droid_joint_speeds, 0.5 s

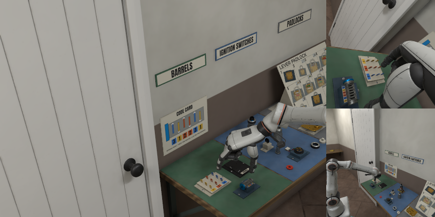R joints 2 4 112 39 60 -113, 587 141 78, 13 13 -98, 46 87 18, 77, tips 22 -1 177, 22 132 178, 9 62 106, -14 57 94, -30 55 84. Torso joints 338. Base. Camera -526 939 1144, 79 -36 -49, -45 -89 -8

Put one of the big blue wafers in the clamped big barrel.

[-0.06, 0.02, -0.05, -0.02, 0.04, -0.34, 0.63, 0.000, 0.030, 0.001, 0.000, -0.037, 0.000, 0.000, 0.000, 0.000, 0.000, 0.000, 0.000, 0.000, 0.000, 0.000, 0.000, 0.000, 0.000, 0.000]
